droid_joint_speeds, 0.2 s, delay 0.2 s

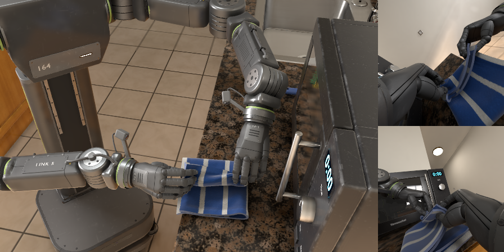R joints 49 22 -63 90 -33 -16 138, 613 83 971, 31 91 -27, 85 -13 52, 0, tips 13 39 101, 18 50 106, 4 49 106, -11 43 102, -24 44 92. L joints 92 40 -95 68 118 -43 -34, 673 170 969, 13 -16 -98, -63 75 -21, 0, tips 15 -37 103, 18 -51 107, 3 -48 106, -11 -40 103, -24 -42 92. Torso joints 666. Camera 1014 -197 1545, -61 42 -67, 55 83 2

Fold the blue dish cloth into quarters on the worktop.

[-0.11, -0.04, 0.11, -0.07, -0.09, 0.11, -0.02, 1.00, 0.000, 0.000, 0.005, 0.000, 0.000, 0.000, 0.000, 0.000, 0.000, 0.000, 0.000, 0.000, 0.000, 0.000, 0.000, -0.09, -0.05, 0.03, -0.07, -0.01, 0.04, -0.06, 1.00, 0.000, 0.000, 0.000, 0.000, 0.000, 0.000, 0.000, 0.000, 0.000, 0.000, 0.000, 0.000, 0.000, 0.000, 0.000, 0.000]
